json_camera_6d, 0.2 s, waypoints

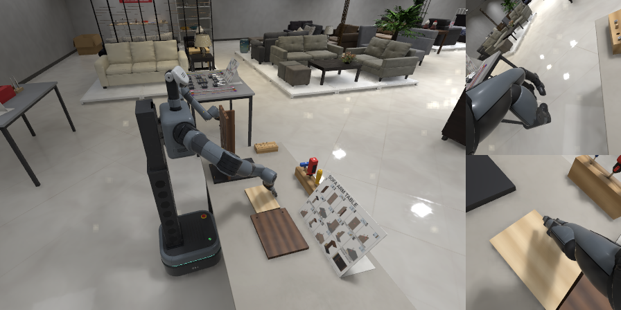R 175 251 1474, -47 75 47, 72 1 70, 27, tips 58 103 74, 33 143 96, 6 151 104, -22 144 97. L -71 -219 2017, 1 83 55, -62 43 -65, 7, tips 17 -30 107, 25 -63 109, 6 -44 75, -13 -40 67. Base. Camera 1799, -1 -83 -56
{"right": {"position": [0.175, 0.251, 1.474], "rotation": [-0.519, -0.661, 0.542, 0.717, 0.009, 0.697], "gripper": 0.027, "thumb": [0.058, 0.103, 0.074], "index": [0.033, 0.143, 0.096], "middle": [0.006, 0.151, 0.104], "ring": [-0.022, 0.144, 0.097]}, "left": {"position": [-0.071, -0.219, 2.017], "rotation": [0.782, 0.339, -0.524, -0.624, 0.434, -0.650], "gripper": 0.007, "thumb": [0.017, -0.030, 0.107], "index": [0.025, -0.063, 0.109], "middle": [0.006, -0.044, 0.075], "ring": [-0.013, -0.040, 0.067]}, "base": [0.000, 0.000, 0.000]}

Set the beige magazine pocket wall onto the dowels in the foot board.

{"right": {"position": [0.177, 0.242, 1.471], "rotation": [-0.488, -0.687, 0.538, 0.684, 0.081, 0.725], "gripper": 0.028, "thumb": [0.058, 0.103, 0.074], "index": [0.033, 0.142, 0.097], "middle": [0.006, 0.152, 0.102], "ring": [-0.022, 0.144, 0.097]}, "left": {"position": [-0.071, -0.219, 2.017], "rotation": [0.782, 0.339, -0.524, -0.624, 0.433, -0.651], "gripper": 0.008, "thumb": [0.017, -0.030, 0.107], "index": [0.026, -0.064, 0.109], "middle": [0.006, -0.044, 0.075], "ring": [-0.013, -0.040, 0.067]}, "base": [0.000, 0.000, 0.000]}
